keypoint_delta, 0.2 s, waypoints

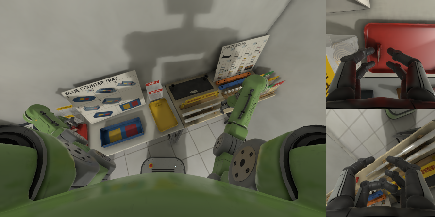R 400 651 331, 0 100 0, -97 0 26, 26, tips 18 -21 146, 18 22 146, -18 17 145, -18 22 97. L -611 767 245, 0 100 0, 31 0 -95, 28, tips 19 22 146, 18 -22 147, -18 -21 147, -18 23 146. Base. Head 0 62. Camera 812, 0 88 47, 100 0 0

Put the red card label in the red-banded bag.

R501500500503500498495500500t500500500i500499501m501499499r500500500 L501506502496500507501500492t500496500i500505500m500506500r500496500 B500500500
